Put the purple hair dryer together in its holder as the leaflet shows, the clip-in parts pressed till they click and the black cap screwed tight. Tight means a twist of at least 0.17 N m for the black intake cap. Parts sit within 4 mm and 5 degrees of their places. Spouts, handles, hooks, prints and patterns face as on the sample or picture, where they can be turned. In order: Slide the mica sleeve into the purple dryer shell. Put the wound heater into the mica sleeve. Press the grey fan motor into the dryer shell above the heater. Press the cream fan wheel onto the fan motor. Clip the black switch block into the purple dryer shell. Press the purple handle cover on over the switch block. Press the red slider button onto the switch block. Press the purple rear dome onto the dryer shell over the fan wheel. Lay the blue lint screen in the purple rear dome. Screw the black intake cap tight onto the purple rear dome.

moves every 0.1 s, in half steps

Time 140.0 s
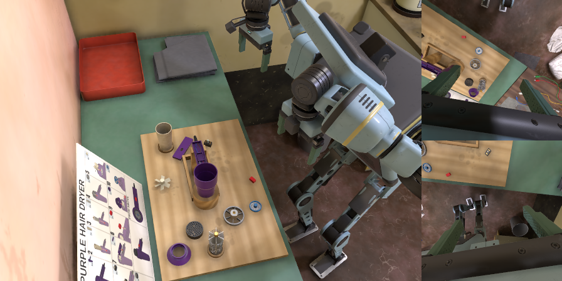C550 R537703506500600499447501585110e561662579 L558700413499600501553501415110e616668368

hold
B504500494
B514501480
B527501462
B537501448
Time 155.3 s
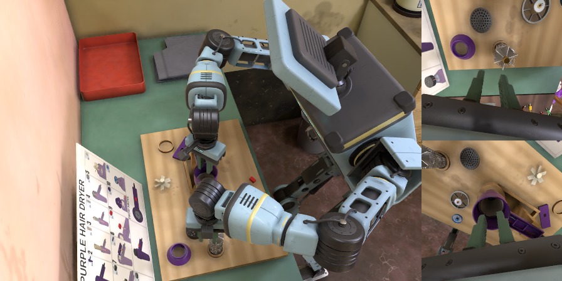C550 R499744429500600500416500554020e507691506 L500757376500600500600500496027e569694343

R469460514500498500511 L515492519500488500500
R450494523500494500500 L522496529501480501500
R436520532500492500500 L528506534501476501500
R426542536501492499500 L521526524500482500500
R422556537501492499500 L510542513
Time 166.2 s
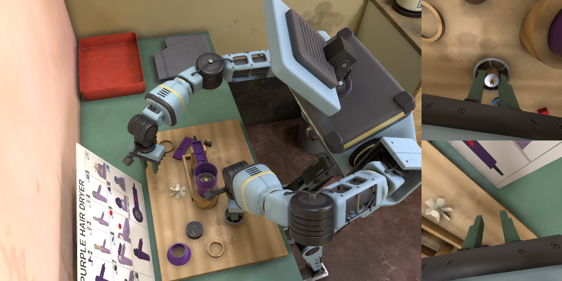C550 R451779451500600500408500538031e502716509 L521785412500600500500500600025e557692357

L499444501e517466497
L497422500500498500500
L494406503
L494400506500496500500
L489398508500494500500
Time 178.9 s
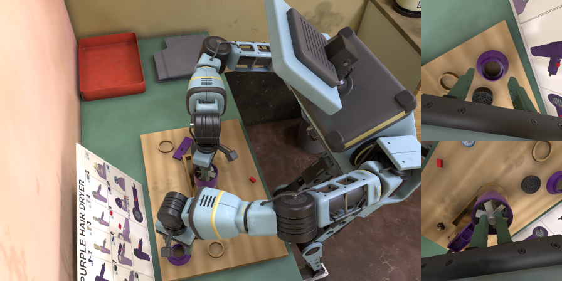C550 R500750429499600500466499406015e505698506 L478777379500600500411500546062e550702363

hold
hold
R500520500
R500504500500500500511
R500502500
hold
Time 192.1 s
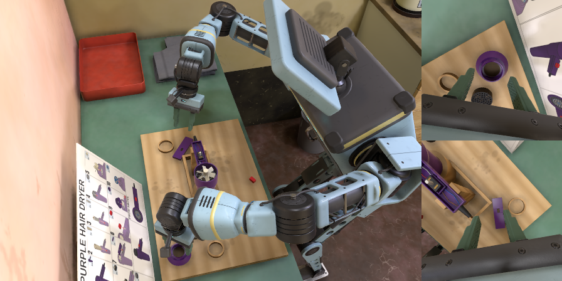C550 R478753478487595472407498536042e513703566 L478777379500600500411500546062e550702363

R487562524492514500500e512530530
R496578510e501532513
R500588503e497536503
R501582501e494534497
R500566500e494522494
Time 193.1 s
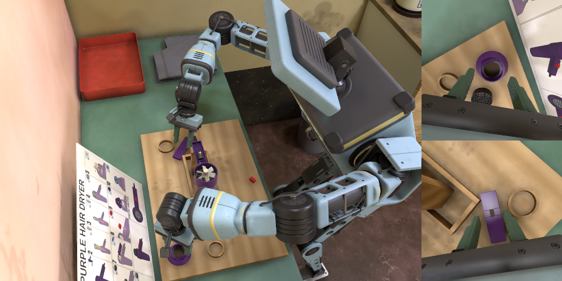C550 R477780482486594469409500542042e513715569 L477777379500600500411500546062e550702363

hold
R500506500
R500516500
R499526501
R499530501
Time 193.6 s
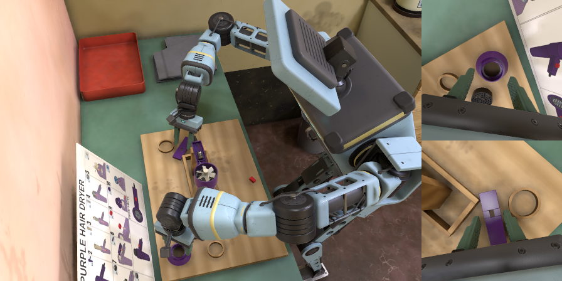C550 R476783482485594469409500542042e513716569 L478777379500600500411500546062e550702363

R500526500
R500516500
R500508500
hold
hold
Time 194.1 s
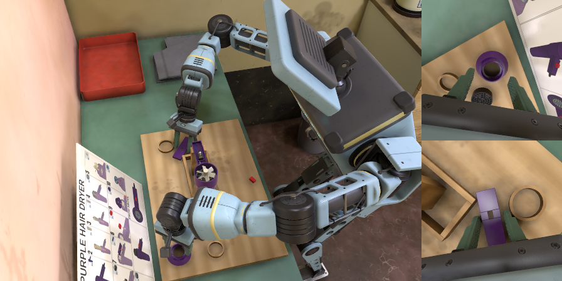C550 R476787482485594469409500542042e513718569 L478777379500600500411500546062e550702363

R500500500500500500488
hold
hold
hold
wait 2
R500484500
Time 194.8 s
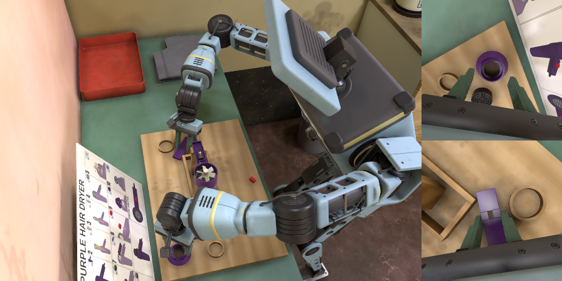C550 R476787482486594469409500542033e513718569 L478777379500600500411500546062e550702363

R501464499
R500436497500498500500
R500410494e503460500
R500394489501494499500e500450494
R503390483501490499500e499452487
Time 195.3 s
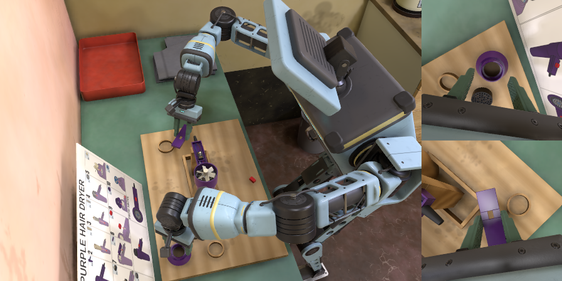C550 R477765480487594469408500539033e514710569 L478777379500600500411500546062e550702363

R505390473501486499500e495456480
R507398462501480499500e490456470
R512410446501470499500
R516428431501460499490
R519458417500452500500
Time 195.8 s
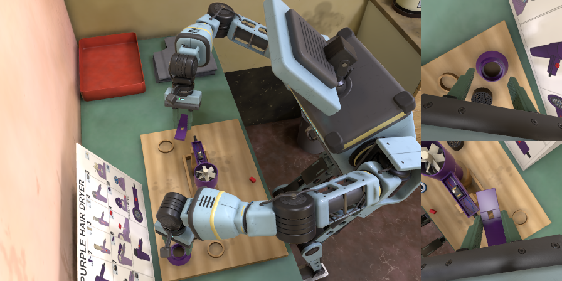C550 R480742467496595468401500512033e510699558 L478777379500600500411500546062e550702363

R519488414500450500500
R519510422497456500500
R515518435497464500500e482508445
R510518456497474500500
R507512473497484500500
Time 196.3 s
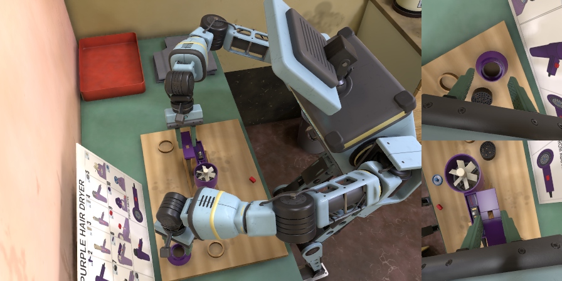C550 R485744450508594467402500478033e504700542 L478777379500600500411500546062e550702363

hold
hold
hold
R500500500
hold
R510500502
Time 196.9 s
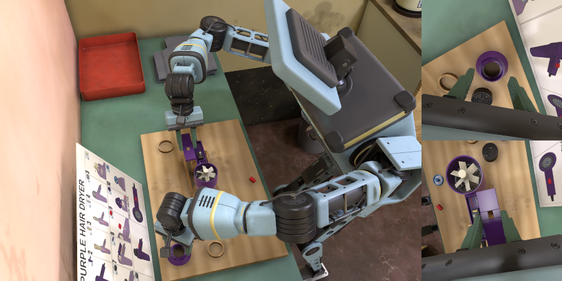C550 R485745449508594467403500477033e504701541 L478777379500600500411500546062e550702363

R524500505
R538502507
R542508509
R534522506
R518534504e500508506
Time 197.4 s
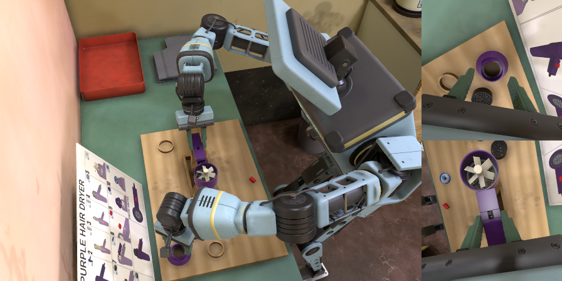C550 R493747450508594467403500477033e504702545 L478777379500600500411500546062e550702363

R507534501
R500524500500498500500
R500518500501496501500
R500512500500496503500
R500508500500502500500
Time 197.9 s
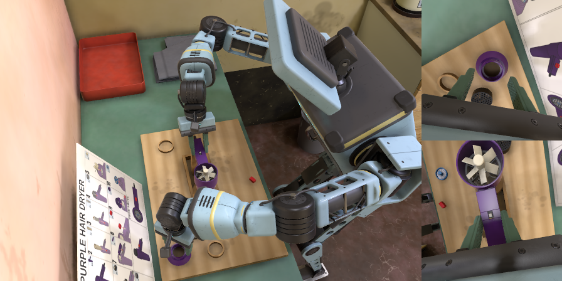C550 R494753451508594467403499475033e504704545 L478777379500600500411500546062e550702363

R500506500500510497500
R500506500501506499500
R500504500500498500500
R500510500500496500500
R500518500
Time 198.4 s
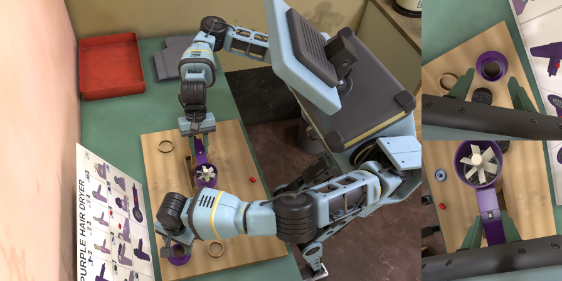C550 R494754451507594466403500477033e504704545 L478777379500600500411500546062e550702363

R500526503
R500534503
R500538503
R500542500
R500544500
hold
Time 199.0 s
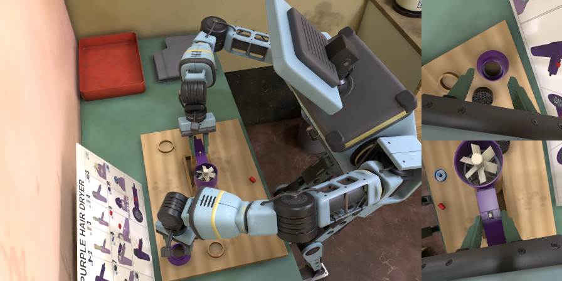C550 R494754451507594466403499477033e504705545 L478777379500600500411500546062e550702363

hold
R500522500
R500506500500500500510e501494501 Le499500501
R500502500
R500498500
hold
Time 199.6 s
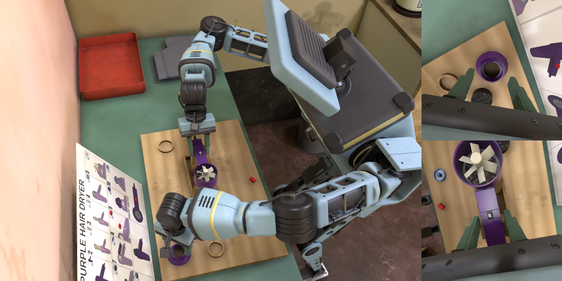C550 R494754451507594466403499477043e504704546 L477777379500600500411500546062e550702363

hold
hold
R500486500
R501470499
R501452499
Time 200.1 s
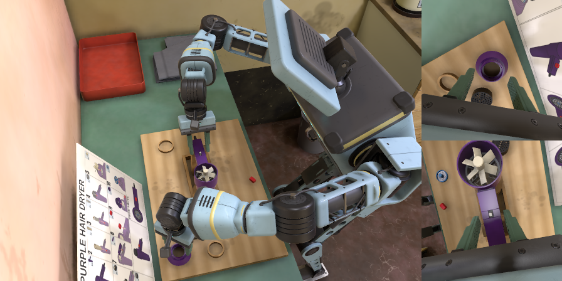C550 R494751451507594466403499477043e505703546 L477777379500600500411500546062e550702363

R507446499501498501485
R523462497506492503500
R541490496508486506500
R562524495514480509500e499484482
R576550495515476510500e496490470
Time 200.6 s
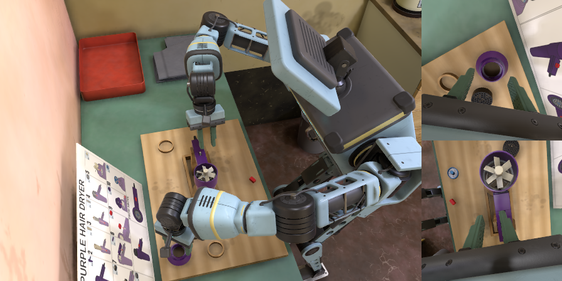C550 R503745450506596472405497468028e505698543 L478777379500600500411500546062e550702363

R581566494515474510500e492502463
R579572495517474509500e491506453
R579574495515476507500
R578576497517476506500
R574576495516476504500
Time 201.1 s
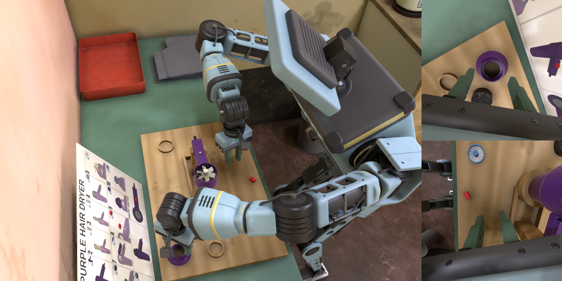C550 R524765449502599488416496446028e503700529 L478777379500600500411500546062e550702363

R568572495516478504500
R561564496513480504500e498520432
R551552498511484503500e502514442
R533536499507490501500e502510462
R518522499503494500500
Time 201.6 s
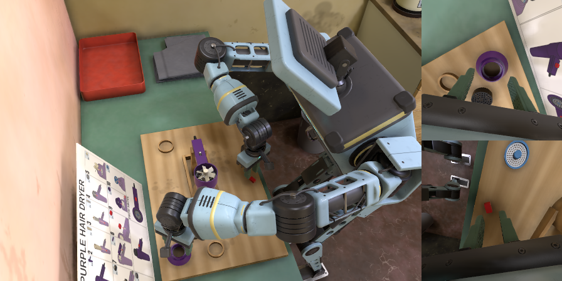C550 R539780448500600500426500433028e502705513 L478777379500600500411500546062e550702363

R508510500
R503502500500498500500
hold
hold
R501508499500502500500
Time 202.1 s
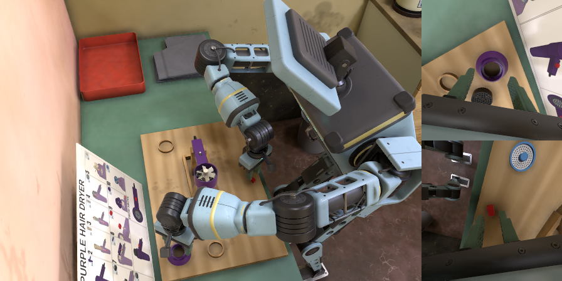C550 R540781448500600500427500432028e502705512 L478777379500600500411500546062e550702363

R501516499500504500500
R504528499500504500500
R503532500500504500500
R501528499
R501518499
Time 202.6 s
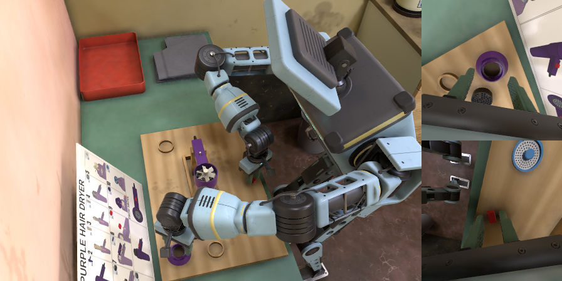C550 R541788448500600500425500434028e502710511 L478777379500600500411500546062e550702363

R500508500
hold
R500500500
R500500500500500500482
hold
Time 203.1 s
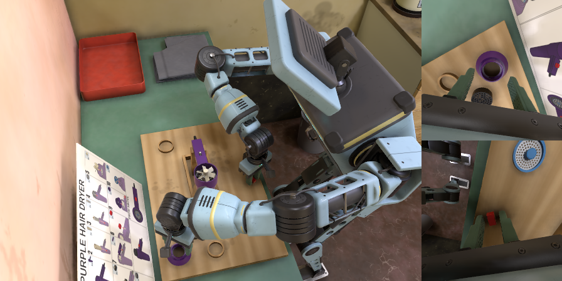C550 R541789448500600500425500434021e502710510 L478777379500600500411500546062e550702363

hold
hold
hold
hold
R500488500
R500472500
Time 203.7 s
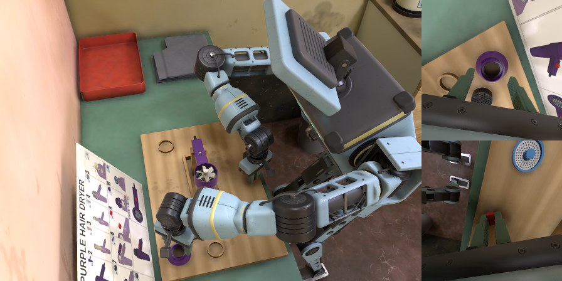C550 R541787448500600500425500434013e502710511 L478777379500600500411500546062e550702363

R496452499500502500500
R489434500500504500500e503458514
R472424500500508500500e505452526
R452420499500514500500e504456538
R436424501500520500500e505462540
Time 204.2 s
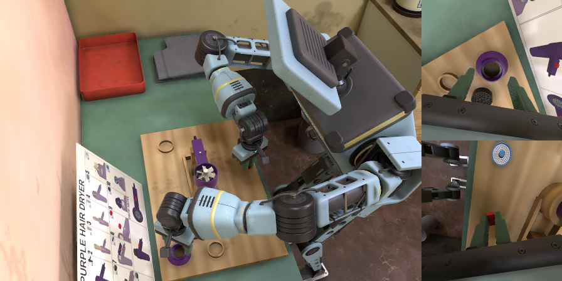C550 R533769448500600500420500440013e503700517 L478777379500600500411500546062e550701363

R428430503501522499500e505468540
R424434502500524500500
R421438502500524500500
R418442502501524501500
R417444503501526501494
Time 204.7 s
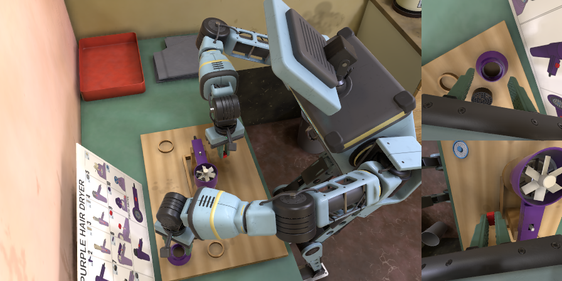C550 R512751448500600500408500460013e504693525 L478777379500600500411500546062e550702363

R419450503500524500494e507480507
R425460503500522500494
R438480502501518501500
R453498501500514503500
R473514501499508501500
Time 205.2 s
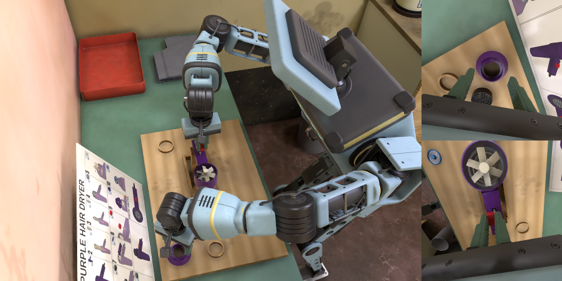C550 R495745449500600500403500476012e505691525 L478777379500600500411500546062e550702363

R489516500500504500500
R497512500
hold
hold
hold
R501506501
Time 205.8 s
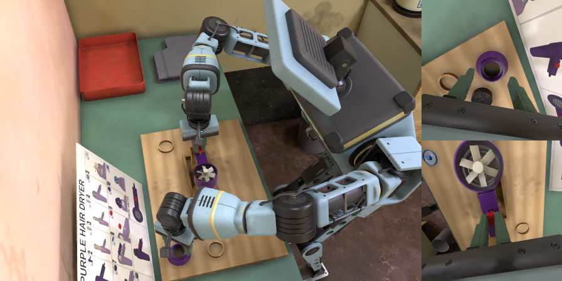C550 R495747449500600500403500477012e504692525 L478777379500600500411500546062e550702363

R501510504
R501512504500502500500
R500510503
R500510500
R500510497
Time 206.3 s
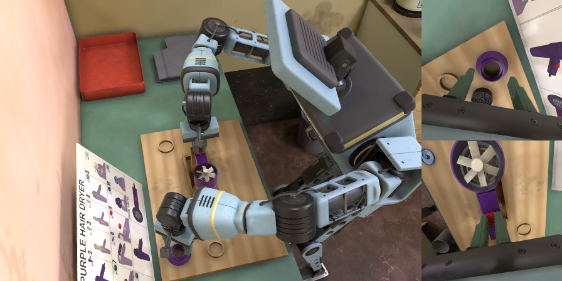C550 R495750449500600500403500478012e504694526 L478777379500600500411500546062e550702363

R500508497
R500506497
hold
R500502500
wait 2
R501506501
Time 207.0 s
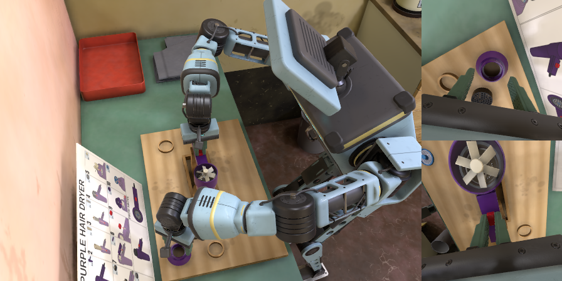C550 R495751449500600500403500478012e504695526 L478777379500600500411500546062e550702363

R501512501
R501516501
R500520500e500500500
R500524500e499506501
R501530501e497510500
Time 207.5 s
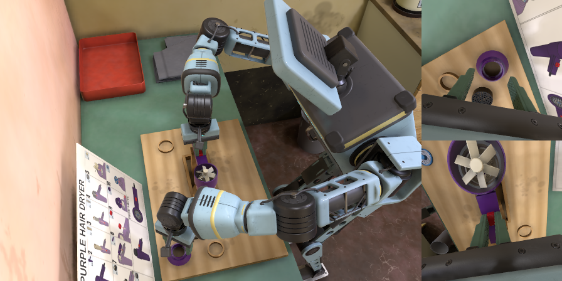C550 R495752449499600500402499478012e504694526 L478777379500600500411500546062e550702363

Re497510500
hold
hold
R500516500500500500500 L497508500
R500504500 L497518500
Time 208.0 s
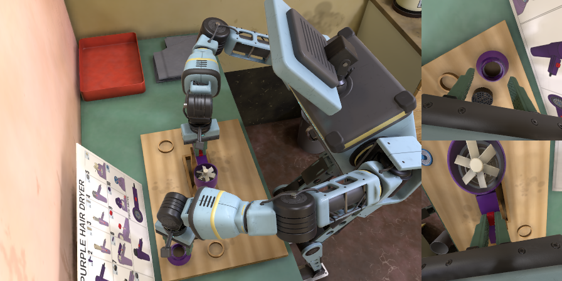C550 R495752449499600499402499478012e504694526 L478778379500600500411500546062e550702363

R500500500 L497528500
L497532500
L497526500
L500518500
hold
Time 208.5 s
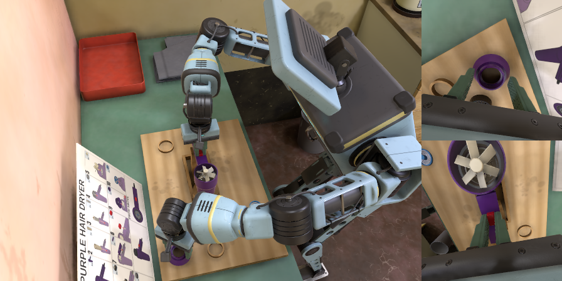C550 R495752449499600500402499478012e504694526 L477785379500600500411500546062e549706364

hold
L500500500
R500500500500500500510 L500500500500500500481
hold
hold
